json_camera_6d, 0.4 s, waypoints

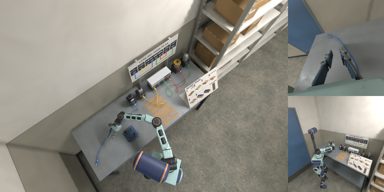R -352 421 1743, -48 83 29, -73 -56 38, 29. Base. Camera 2737, -6 -38 -92
{"arm": {"position": [-0.352, 0.421, 1.743], "rotation": [-0.481, 0.030, -0.876, -0.734, -0.561, 0.384], "gripper": 0.029}, "base": [0.000, 0.000, 0.000]}

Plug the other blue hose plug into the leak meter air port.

{"arm": {"position": [-0.439, 0.554, 1.711], "rotation": [-0.324, 0.136, -0.936, -0.882, -0.400, 0.247], "gripper": 0.029}, "base": [0.000, 0.000, 0.000]}
